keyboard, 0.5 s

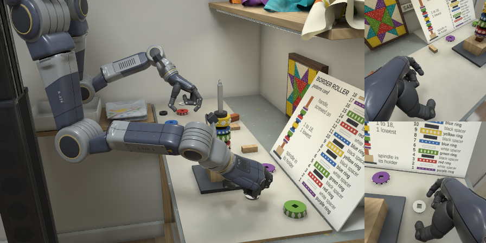R 140 499 824, 6 88 46, 99 0 -13, 39, tips 15 10 115, 15 83 116, 6 44 74, -10 40 66, -21 39 60. L -11 425 1233, -6 88 -47, -99 1 15, 39, tips 15 -10 115, 15 -84 116, 6 -44 74, -10 -40 66, -22 -39 59. Base. Camera 544, -2 35 94, 100 5 0

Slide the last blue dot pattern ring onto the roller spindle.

L> a40 f38 w101 e2
